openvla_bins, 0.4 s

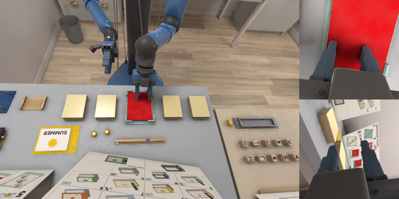R -195 -146 663, 5 88 -48, 10 -48 -87, 40. L -29 -16 658, -8 78 62, -99 -1 -11, 42. Base. Camera 1459, 10 -48 -87

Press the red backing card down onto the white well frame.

128 128 128 128 128 128 108 129 121 119 128 128 128 114 128 128 128
